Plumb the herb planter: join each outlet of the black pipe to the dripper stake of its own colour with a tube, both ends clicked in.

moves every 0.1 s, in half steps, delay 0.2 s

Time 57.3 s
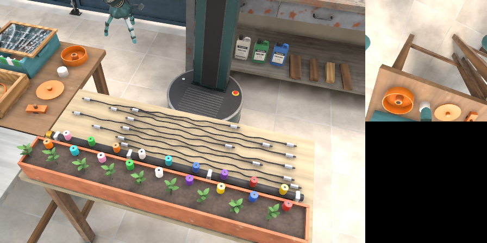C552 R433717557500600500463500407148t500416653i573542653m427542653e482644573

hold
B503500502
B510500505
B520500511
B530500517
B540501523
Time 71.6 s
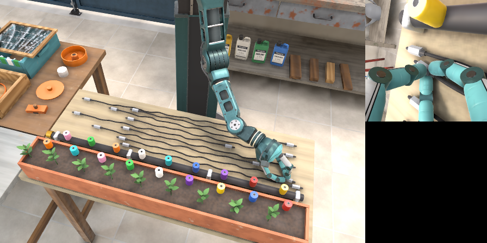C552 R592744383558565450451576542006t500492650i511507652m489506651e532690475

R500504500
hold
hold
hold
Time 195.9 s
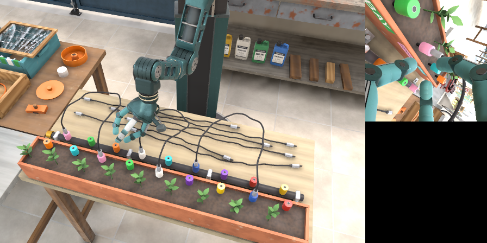C552 R455702397438565457429430496031t500477653i521512652m479512653e503686469

R625498560476494468500
R627508559485490466500
R626516557491488464500
R624526556497484462500
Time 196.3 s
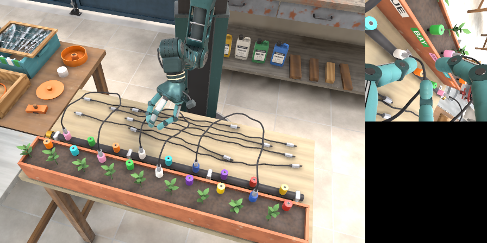C552 R482700409452567443416446508029t500477653i520511652m480512653e513694487

R623532554503482460500
R624536551507482458500
R625542546508482457500
R624546541512484455500
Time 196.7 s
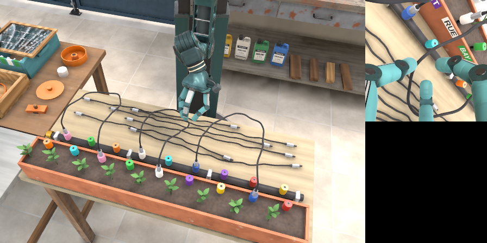C552 R510706421478576439404471498029t500477653i520511652m480511653e521697504

R624548538515486452500
R625552533517488448500
R626554524517492445500
R626554510518498443500
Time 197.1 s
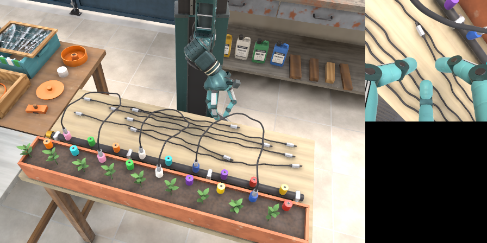C552 R538715429511583445401505486029t500477653i520511652m480511653e524696517

R628554496520506439500
R621554479523518436500
R608552461525528440500
R590548444530536446500
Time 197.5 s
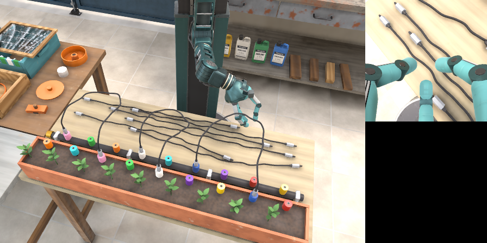C552 R566726431545577455412547491029t500477653i520511652m480511653e521695521

R577542432536538454500
R560536419534534465500
R547530412527526476500
R533518419515514487500
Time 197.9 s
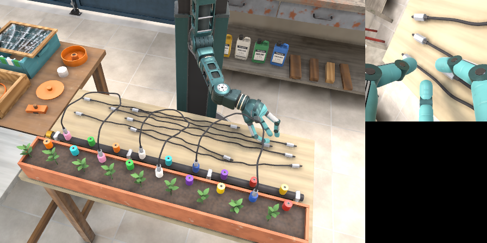C552 R585735418562566458437574525029t500477653i520511652m480511653e520696511

R522504435
R510498463500502500500
R503498488498502501500
R500500500
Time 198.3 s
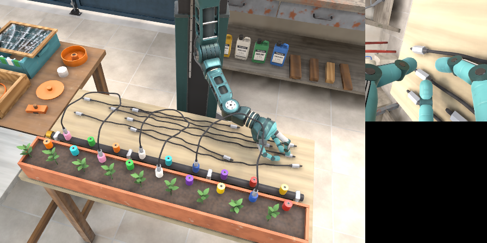C552 R592738403564565458447576537029t500477653i520511652m480511653e525696495

hold
R502502496
R521504482500496500500
R540508471498494501500
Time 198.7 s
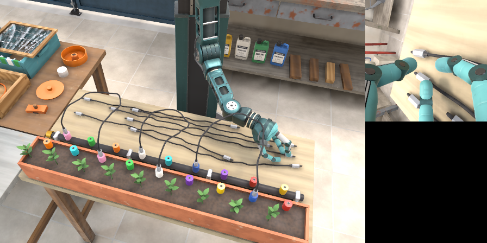C552 R592738402563565458446576537029t500477653i520511652m480511653e526696493

R542516469
R534524478
R521518488
R510514493500496500500
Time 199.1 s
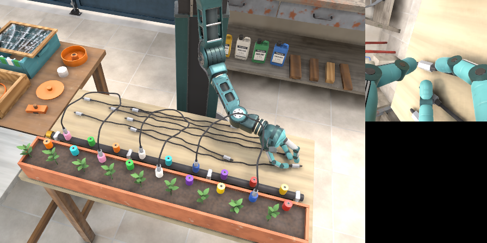C552 R599741397564565459445576535029t500477653i520511652m480511652e530694485

R503514490500480500500m496502501
R499514486501466502500m495503502
R497510490501474502500m494504502
R498504497m494503502
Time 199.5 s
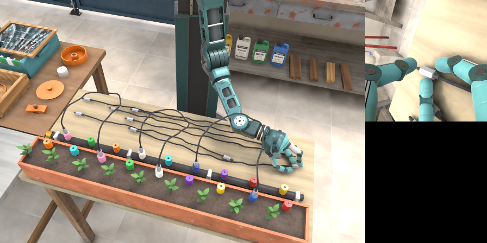C552 R601742394568565465442576529026t500477653i520511652m484509651e532691478

hold
hold
hold
Rm497502501
